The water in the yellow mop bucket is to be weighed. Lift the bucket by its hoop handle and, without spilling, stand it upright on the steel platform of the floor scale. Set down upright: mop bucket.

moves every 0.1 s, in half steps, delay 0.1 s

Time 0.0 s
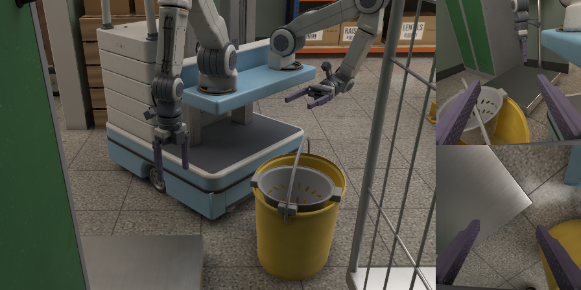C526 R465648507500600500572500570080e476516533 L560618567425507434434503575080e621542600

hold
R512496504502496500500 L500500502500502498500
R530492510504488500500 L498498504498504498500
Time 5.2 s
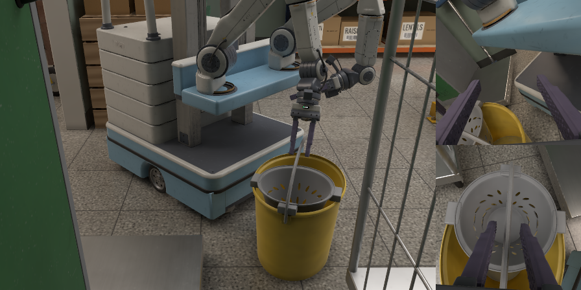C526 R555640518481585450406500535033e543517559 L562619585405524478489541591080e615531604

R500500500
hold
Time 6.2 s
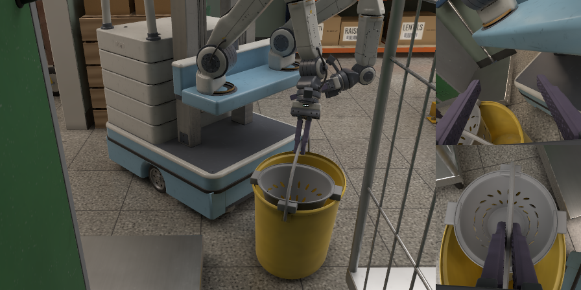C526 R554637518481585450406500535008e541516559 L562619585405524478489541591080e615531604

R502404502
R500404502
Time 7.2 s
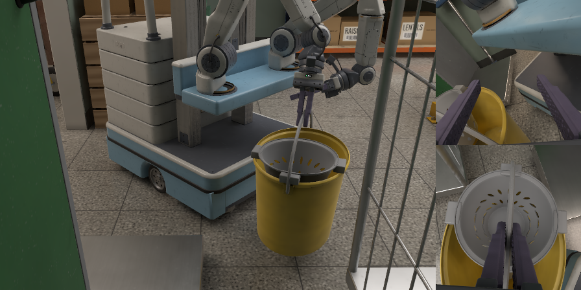C526 R555617518482585451406500535008e523506566 L562619585405524478489541591080e615531604

hold
hold
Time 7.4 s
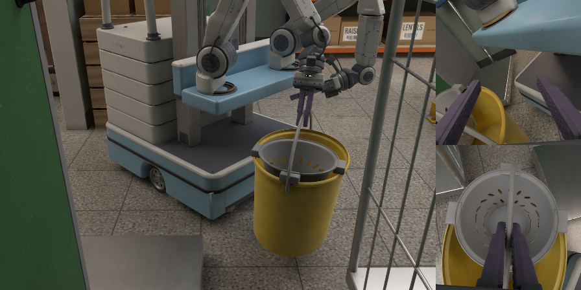C526 R555616518481584450406500535008e523506566 L562619585405524478489541591080e615531604

hold
R498482500502500498500
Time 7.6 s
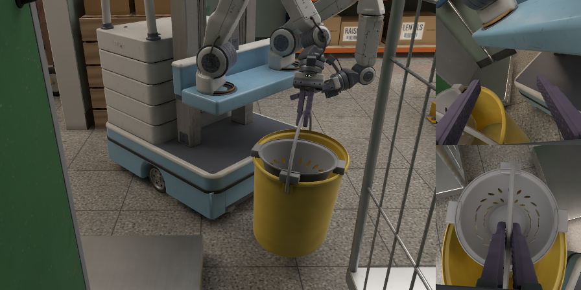C526 R555617518481585450406500535008e523506566 L562619585405524478489541591080e615531604

R494470494
R484462486498502500500
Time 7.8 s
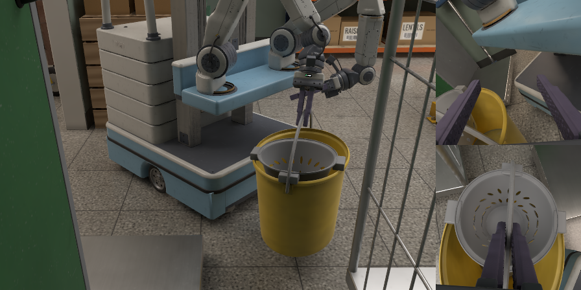C526 R555616518482585451406500535008e523506566 L562619585405524478489541591080e615531604

R476462480498504502500
R464464473500506500500
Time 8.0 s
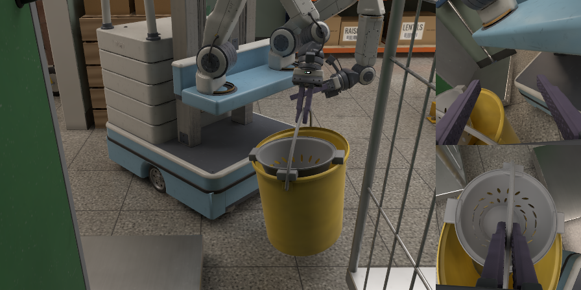C526 R553613516481585450407501536008e521505567 L562619585405524478489541591080e615531604

R457468467502508500500
R445476459502510500500
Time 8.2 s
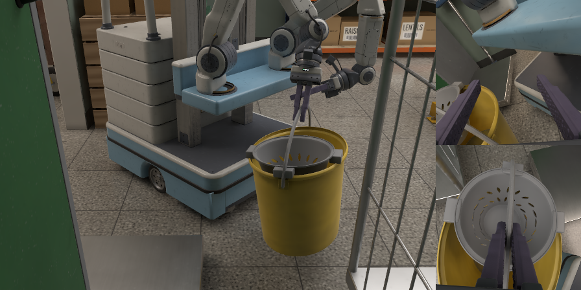C526 R551611514480585450407500537008e518504567 L562619585405524478489541591080e615531604

R433482451500512500500
R419488443498512502500
